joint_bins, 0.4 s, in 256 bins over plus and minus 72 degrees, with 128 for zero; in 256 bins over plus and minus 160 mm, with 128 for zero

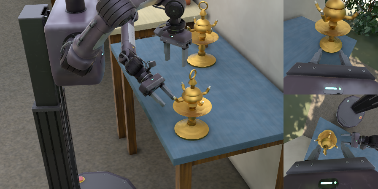R joints 148 28 -121 111 -73 46 118, 418 -118 1136, 0 0 -100, -74 67 -1, 68. L joints 51 52 -109 131 27 -40 -133, 390 -8 884, 65 -58 -49, -67 -74 -1, 56. Torso joints 716. Base. Camera 307 -1537 1910, -1 84 -54, 100 -1 -4

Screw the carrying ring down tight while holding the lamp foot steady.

done
